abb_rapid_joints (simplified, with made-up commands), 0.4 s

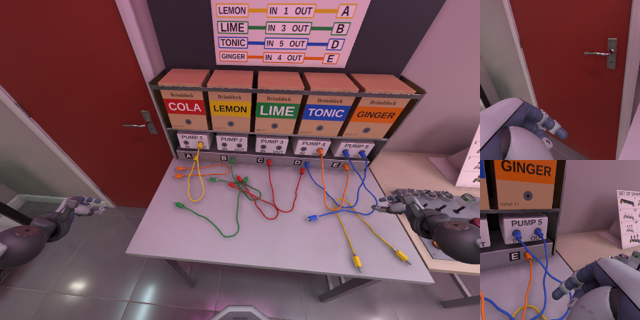R joints 139 112 65 137 75 29 -3, 408 -415 191, 52 37 -77, 57 -82 -1, 17, tips 13 19 105, 13 59 105, 6 36 62, -8 34 56. L joints 164 27 -52 139 -35 28 5, 403 409 191, 53 -36 -77, -57 -82 -1, 17, tips 13 -19 104, 13 -60 105, 5 -36 62, -8 -34 55. Torso joints 814. Base. Head 0 45. Camera 133 -3 649, 71 0 -71, 0 -100 0
T_ROB_R: MoveAbsJ [138.8,111.9,65.0,136.9,74.9,29.4,-3.0], v10, fine, tool0;
T_ROB_R: g_MoveTo 16.7;
T_ROB_R: Set_thumb [12.7,18.6,104.6];
T_ROB_R: Set_index [13.2,59.5,105.1];
T_ROB_R: Set_middle [5.6,36.5,62.3];
T_ROB_R: Set_ring [-8.2,33.6,55.8];
T_ROB_L: MoveAbsJ [164.1,26.6,-52.2,139.1,-34.8,28.0,5.2], v10, fine, tool0;
T_ROB_L: g_MoveTo 17.1;
T_ROB_L: Set_thumb [12.8,-18.6,104.2];
T_ROB_L: Set_index [12.8,-60.2,104.9];
T_ROB_L: Set_middle [5.4,-36.5,62.4];
T_ROB_L: Set_ring [-8.1,-33.8,55.4];
Set_torso [813.6];
Set_base [0.0,0.0,0.0];
Set_head [0.1,45.0];

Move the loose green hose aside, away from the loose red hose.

T_ROB_R: MoveAbsJ [138.8,111.9,64.9,136.8,74.9,29.5,-3.1], v300, fine, tool0;
T_ROB_R: Set_thumb [12.6,18.8,104.6];
T_ROB_R: Set_index [13.1,59.3,105.1];
T_ROB_R: Set_middle [5.6,36.2,61.8];
T_ROB_R: Set_ring [-8.2,33.6,55.7];
T_ROB_L: MoveAbsJ [164.1,26.5,-52.1,139.1,-34.7,28.1,5.3], v300, fine, tool0;
T_ROB_L: g_MoveTo 17.2;
T_ROB_L: Set_thumb [12.8,-18.9,104.0];
T_ROB_L: Set_index [12.8,-60.1,104.9];
T_ROB_L: Set_middle [5.4,-36.5,62.5];
T_ROB_L: Set_ring [-7.9,-33.8,55.1];
Set_base [-0.4,118.4,-5.9];
